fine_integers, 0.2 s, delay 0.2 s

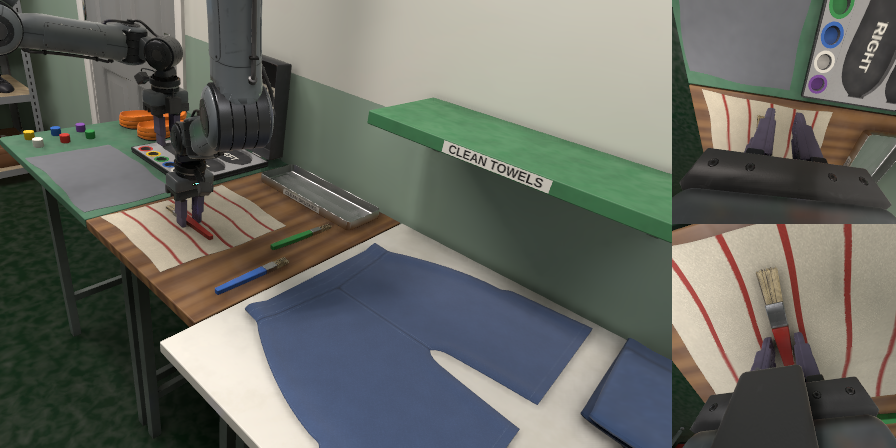R 161 61 835, 0 9 -100, 100 -3 0, 30. L 210 229 970, 0 0 -100, 100 -2 0, 26. Base. Camera -375 -827 1426, 67 55 -49, 68 -72 12
16078,6136,83536,-22105,-21433,-956,2963,20955,22872,96964,-22451,-21939,33,2580,0,0,0

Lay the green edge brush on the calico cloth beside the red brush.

16513,5586,87970,-22387,-21154,-1070,2963,20955,22877,96964,-22451,-21938,32,2580,-7,0,0
